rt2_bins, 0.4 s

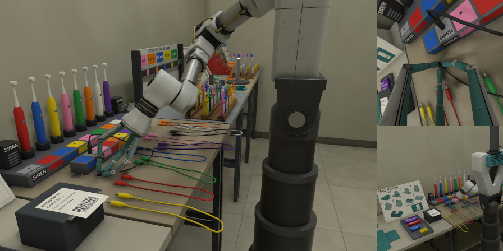R 496 -3 15, 52 33 -79, -67 -42 -62, 13, tips 0 -12 200, 11 6 199, -12 6 200. Base. Camera 45 644 391, 28 -91 -31, -96 -29 -1

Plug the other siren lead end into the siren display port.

0 128 128 128 128 128 128 255 128 131 127 125 126 127 131 126 127 128 128 128
